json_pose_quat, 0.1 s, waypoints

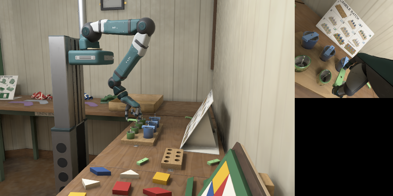R 311 -58 115, -1 -2 -100, 97 -26 -1, 38, tips 15 8 124, 15 78 125, 6 45 63. Base. Camera 534 -1296 456, -11 98 -17, 99 11 0
{"arm": {"position": [0.311, -0.058, 0.115], "rotation": [0.003, 0.793, 0.609, -0.009], "gripper": 0.038, "thumb": [0.015, 0.008, 0.124], "index": [0.015, 0.078, 0.125], "middle": [0.006, 0.045, 0.063]}, "base": [0.000, 0.000, 0.000]}

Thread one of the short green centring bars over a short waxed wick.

{"arm": {"position": [0.313, -0.046, 0.109], "rotation": [0.000, 0.781, 0.625, -0.006], "gripper": 0.023, "thumb": [0.015, 0.019, 0.124], "index": [0.016, 0.068, 0.124]}, "base": [-0.001, 0.000, 0.000]}
